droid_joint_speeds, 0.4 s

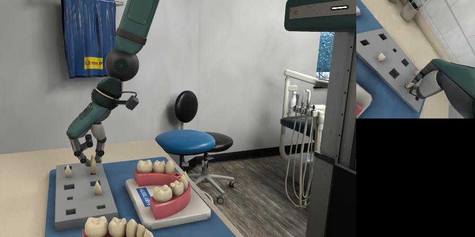R joints 13 74 86 -8 -18, 619 -124 967, -17 -15 -97, 98 3 -17, 1, tips 15 35 125, 16 59 125, 6 44 64. Torso joints 971. Base. Camera 660 630 1248, -31 -92 -24, -95 32 1

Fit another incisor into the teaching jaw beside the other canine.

[-0.13, -0.43, 0.75, -0.33, -0.21, 1.00, 0.000, 0.000, 0.000, 0.000, 0.000, 0.000, 0.000, 0.000, 0.000, 0.000, 0.000, 0.000, 0.000]
